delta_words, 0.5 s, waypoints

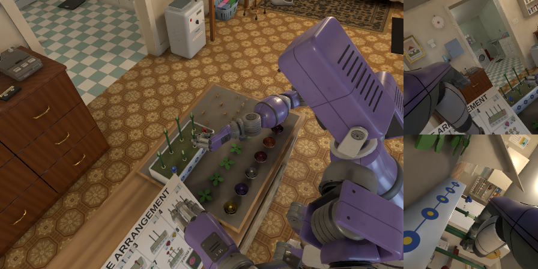R -81 788 604, -94 10 34, -35 -7 -94, 0, tips 15 38 124, 16 56 126, 7 44 70, -10 41 62. L -35 557 191, -23 88 42, 60 47 -65, 96, tips 15 12 123, 21 -106 124, 4 -106 125, -13 -107 122. Base. Camera 909, -5 78 62, 100 7 0

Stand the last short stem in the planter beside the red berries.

R down 9 away 1 tipnear 1 tipright 3t501505499i501495498m500500501r500500500 L right 0
